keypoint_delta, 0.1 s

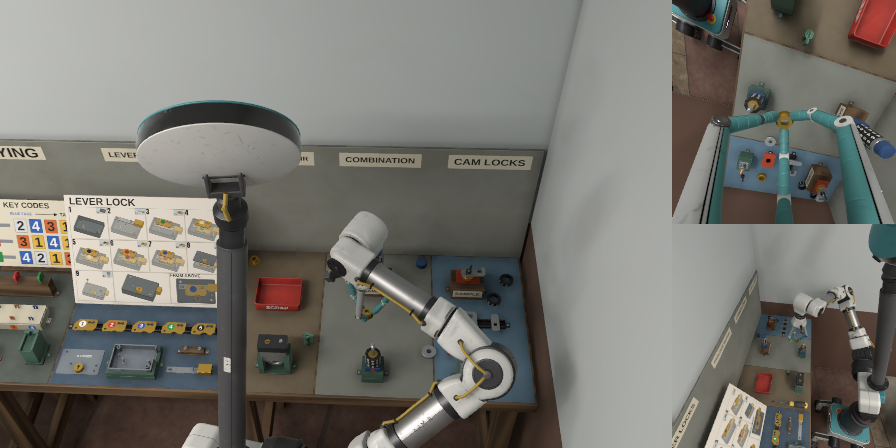R 25 1496 1061, 2 100 4, 31 -4 95, 18, tips 0 -14 199, 14 8 199, -14 8 199. Base. Camera 1668, -2 74 67, 100 3 0

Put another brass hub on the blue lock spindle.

R512510447503500513497501483t500507498i492495497m508495497 B500500500
